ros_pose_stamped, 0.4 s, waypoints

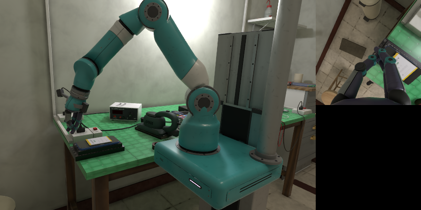R 416 -273 112, 28 -22 -93, -79 -60 -10, 0, tips 0 21 115, 10 19 130, -10 19 130. Camera 547 470 360, -55 -81 -21, -83 55 4
pose: {position: {x: 0.4160, y: -0.2726, z: 0.1125}, orientation: {x: 0.876, y: -0.447, z: 0.179, w: 0.033}}
gripper: {position: 0.0000}
thumb: {thumb_x: 0.0000, thumb_y: 0.0215, thumb_z: 0.1152}
index: {index_x: 0.0097, index_y: 0.0188, index_z: 0.1299}
middle: {middle_x: -0.0097, middle_y: 0.0191, middle_z: 0.1298}

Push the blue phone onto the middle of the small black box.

pose: {position: {x: 0.4039, y: -0.2571, z: 0.1712}, orientation: {x: 0.877, y: -0.448, z: 0.174, w: 0.030}}
thumb: {thumb_x: 0.0000, thumb_y: 0.0263, thumb_z: 0.1111}
index: {index_x: 0.0097, index_y: 0.0138, index_z: 0.1289}
middle: {middle_x: -0.0097, middle_y: 0.0156, middle_z: 0.1294}
